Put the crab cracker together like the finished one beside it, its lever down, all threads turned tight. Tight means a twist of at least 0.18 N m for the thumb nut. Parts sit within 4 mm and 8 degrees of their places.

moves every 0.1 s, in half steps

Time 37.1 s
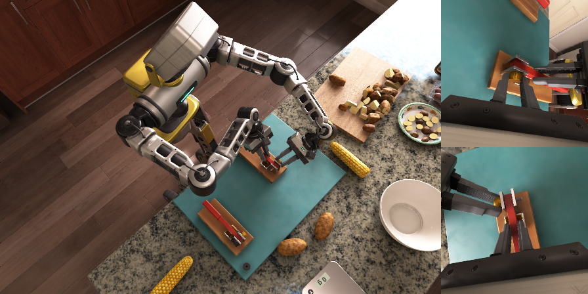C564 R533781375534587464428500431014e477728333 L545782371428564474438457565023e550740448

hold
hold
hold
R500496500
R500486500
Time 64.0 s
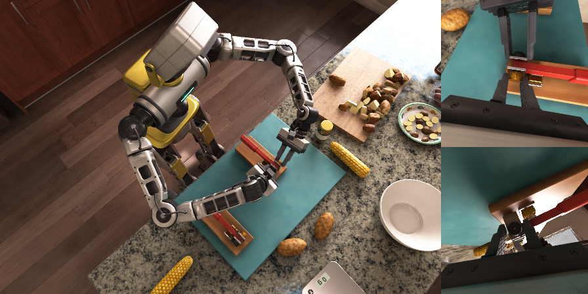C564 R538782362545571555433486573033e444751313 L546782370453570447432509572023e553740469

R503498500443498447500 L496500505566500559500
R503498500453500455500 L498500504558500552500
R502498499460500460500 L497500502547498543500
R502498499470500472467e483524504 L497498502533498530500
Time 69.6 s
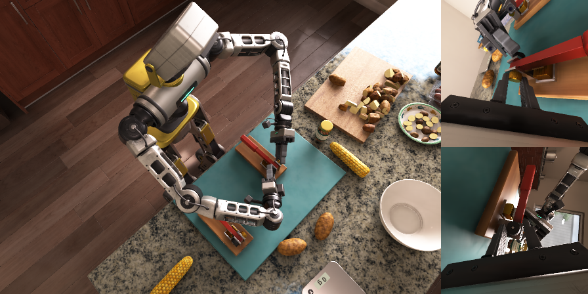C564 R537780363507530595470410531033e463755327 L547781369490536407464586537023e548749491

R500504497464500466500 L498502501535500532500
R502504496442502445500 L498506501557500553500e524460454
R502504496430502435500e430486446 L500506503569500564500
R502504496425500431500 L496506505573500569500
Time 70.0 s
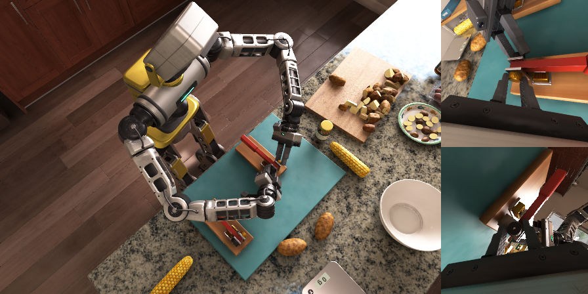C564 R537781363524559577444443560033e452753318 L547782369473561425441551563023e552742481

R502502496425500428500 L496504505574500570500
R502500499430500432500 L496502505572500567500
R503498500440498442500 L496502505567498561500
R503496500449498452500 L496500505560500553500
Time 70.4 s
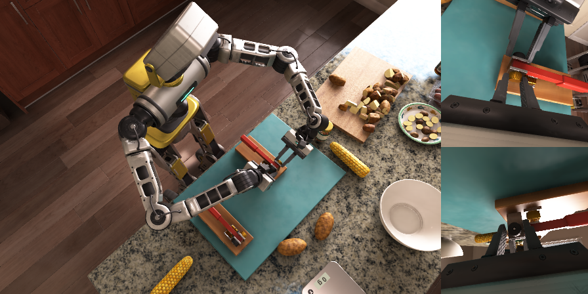C564 R538782362557571542432511572033e441749311 L546782370439569462433480571023e553738458

R502498499457500459500e477518499 L497500502548500544500
R502500499464500466467e481536508 L497500502539500534500
R502498499481500479500 L498500501521500519500
hold
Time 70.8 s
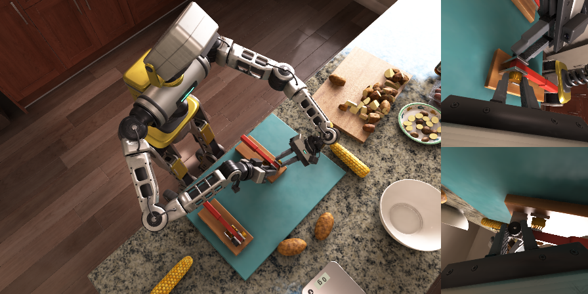C564 R538781362573563526439545565025e436754311 L545781371422559481443444560023e548739440

L500500500500498500500
R500500500502500503500 L500500500498498497500
R500500500517500517500 L500502497483500483500
R498502501533500533500 L502502496463500465500
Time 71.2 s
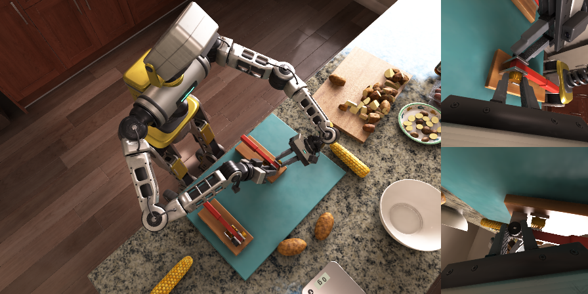C564 R538781362570565529436538567025e437753311 L545781371425562478440450563023e549739444

R500502503544500542500 L502502496448500451500
R500502503549502549500 L503502498439500445500
R498502504557502557500 L505504497435502438500e507506615
R498500504568500565500 L507502495431502436500
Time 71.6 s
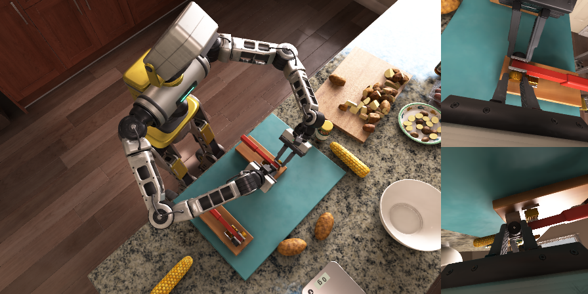C564 R538781363545571555432487572025e444752313 L546782370452571448431507572023e554739468

R498500504573502569500 L504496495430500435500
R498498504573502569500 L505494497428500433500
R498496504566502563500 L502494499435502438500e479526568
R498496504557500553500 L502494499446502448500
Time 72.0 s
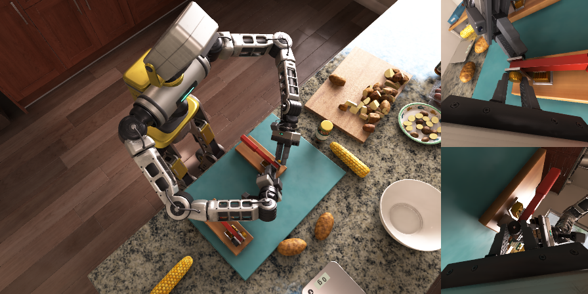C564 R538781363515547587454425548025e457754322 L547782369483550415450570552024e550744487

R498498504539500538500 L500496500463502465500
R498498504522500521500 L503498500478500479500
R500498503509500509500 L503500500
hold
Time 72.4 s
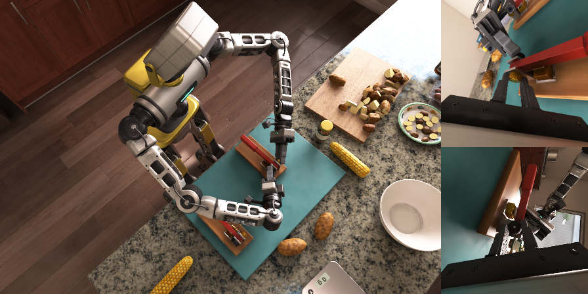C564 R537781363507531595470410532025e463755327 L547781369490536407465586537023e548748490

L501500502499500498500
hold
hold
R500498503506500505500 L500500500495500496500
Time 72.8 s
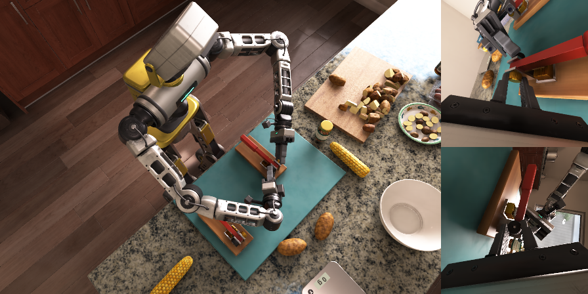C564 R537781363507531595470410532025e463755327 L547781369490536407465586537023e548748491

R500498503512500511500 L502498499491500491500
R498498504514500512500 L500498500491498491500
R500498503510500510500 L500498500493498493500
L500498500494500495500
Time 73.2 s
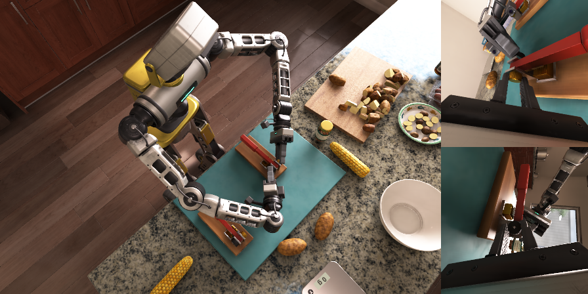C564 R537781363506523597477406524024e466756330 L547781369493532405469589533023e547749491

hold
hold
hold
R500498503500500500516 L500500500500500500517
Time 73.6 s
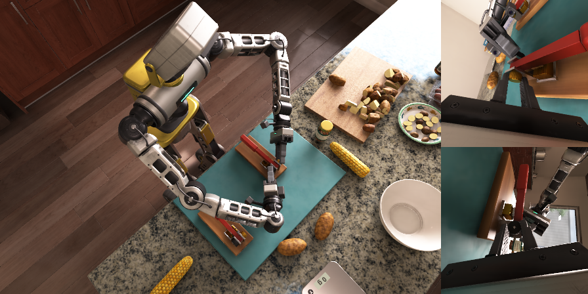C564 R537781363505523597478405524024e466756330 L547781369492531405470590532023e547749491

hold
hold
L498500501
hold
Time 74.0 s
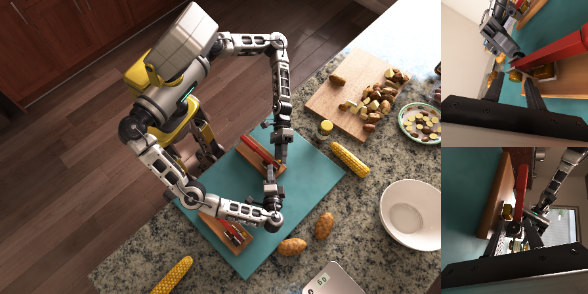C564 R537780364505523597478405523040e466756330 L547781369493531405470590532040e547749491

R499502498500500500500
hold
hold
hold
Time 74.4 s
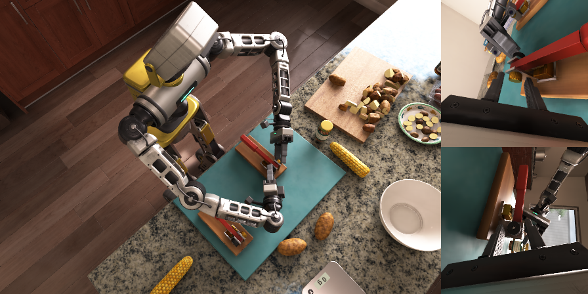C564 R537780363505523597478405523040e466756330 L547781369492531405470590532040e547749491

R500502500479500481493 L498502501515500514493
R502502499456500458500 L497504502532500531500
R500502497441500444500e439494445 L498504501551500548500
R500504497435500438500 L500504503562500557500
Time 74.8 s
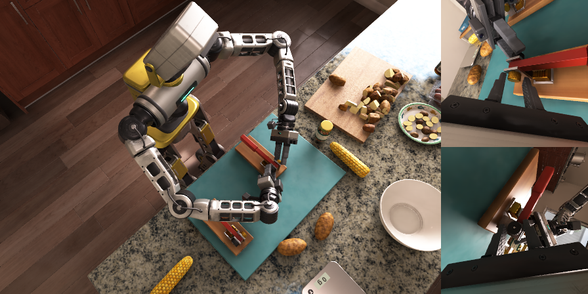C564 R537781363517551584451430552033e458755322 L547782369481553417449567554033e550745487

R500502497439500440500 L498502504560500558500
R502498499449500452467 L495500503553500551467
R501498502470500472500 L497500502532500529500
L498500501511500509500
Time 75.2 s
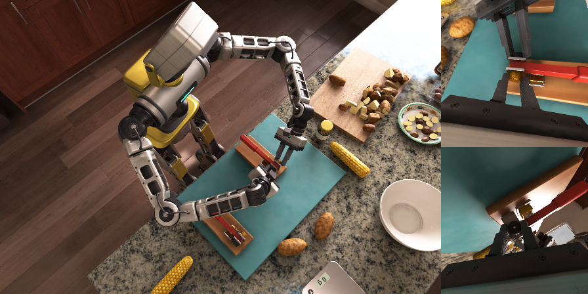C564 R537781363535567566435466568025e448752315 L546782370463568436434530569023e553740476

hold
R501500502505500504500 L500502500496500498500
R501500502522500521500 L500502497479500481500e497500527
R500500503542500539500 L500500497458500461500
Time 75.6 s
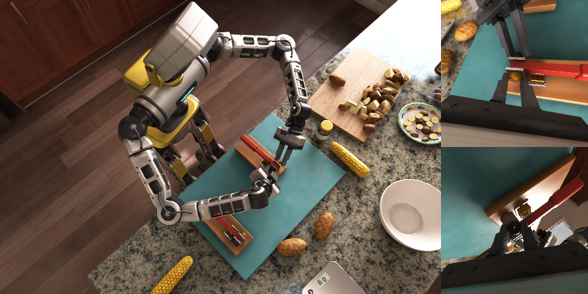C564 R537781363528563573439453564025e449753316 L546782369470564429437543565023e553740478

R501500504556500551500 L500498497447502449500
R501498504558500555500 L500496500446502448500
R500496503547502545500 L500496500456502458500
R500498503533502533500 L498496501469502470500
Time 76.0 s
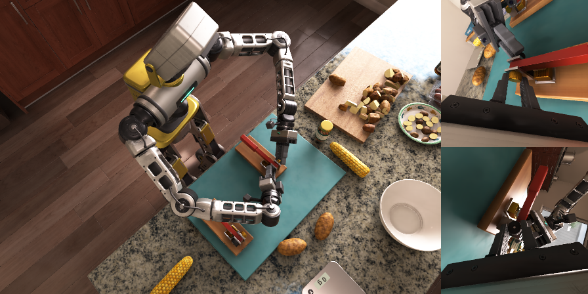C564 R537781363510539591462417540024e460755324 L547781369487543411458579544023e549745488

R500498503523500523500 L497496502478500479500
R500498503516500516500 L498498501485500486500
hold
R500498503505500504500 L498500501
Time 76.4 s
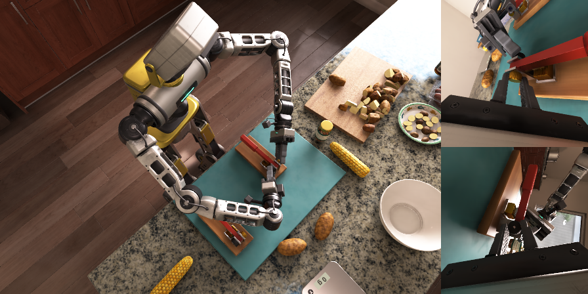C564 R537781363507532594469411533024e463755327 L547781369490536407464586537023e548747491

hold
L498500501499500498500
hold
hold
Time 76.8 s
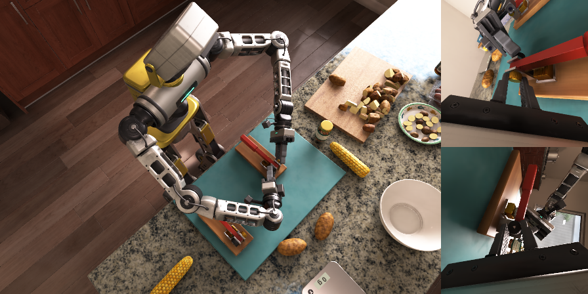C564 R537781363507531595469410532024e463755327 L547781369491536407464586537023e548747491

R500498503501500502521 L498500501499500498523
hold
hold
hold
R499500498 L501500502
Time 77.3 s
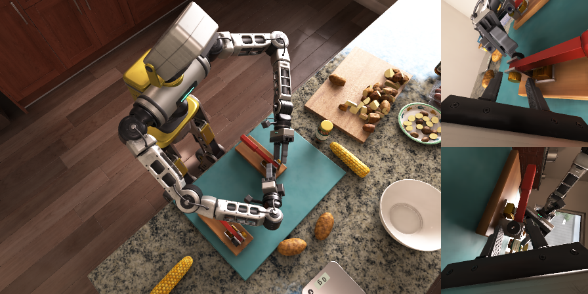C564 R537780363507531595470410532045e463755327 L547781369491536407465586537046e548747491

R499498491 L501496509
R495492482499500498500 L504490519501500502500
R484478470491500491500 L509478538509500509500
R470464460484502484500 L514464554515502514500
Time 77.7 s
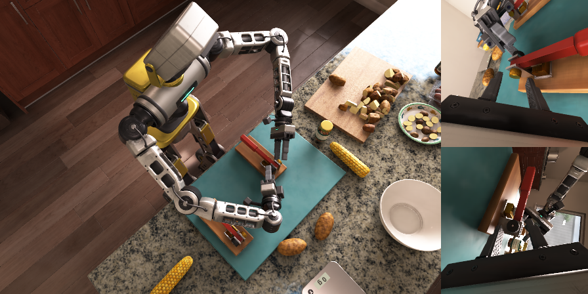C564 R536778360508533594468412534045e461754324 L548779374490538408462584539046e547746495

R458448464477502477500 L517446559521502519500
R453440475473500475500 L516440555526500526500
R462448485477498477500 L515448538522500521500
R477464494484498484500 L511464522515500514500
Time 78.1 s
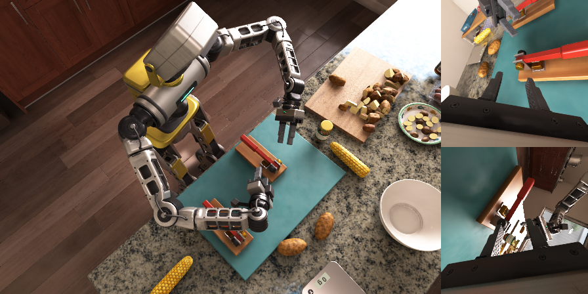C564 R527767354515548587454426549045e447749313 L551767385482550415451570552046e546738502

R490482500 L506482508507500507500
R496494501499500498500 L501496502504500502500
R500500500
hold
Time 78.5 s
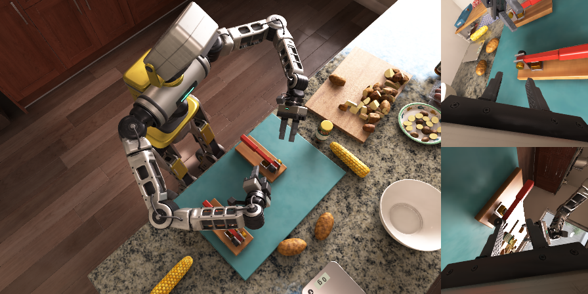C564 R525765354517550585451429551045e445748312 L552765386481553417448566555046e546736502

L500500500
hold
hold
hold
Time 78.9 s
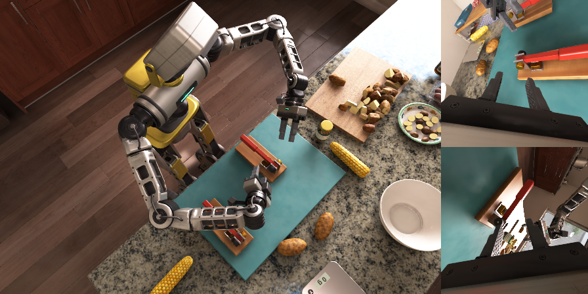C564 R525765354517550585451429551045e445748312 L552765386481553417449566554046e546736502

hold
hold
hold
hold
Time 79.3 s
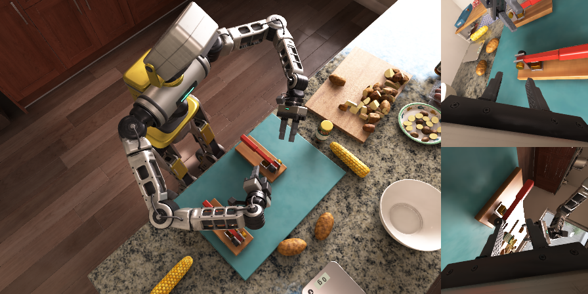C564 R525765354517550585451429551045e445748312 L552765386481553417449566554046e546736502

done
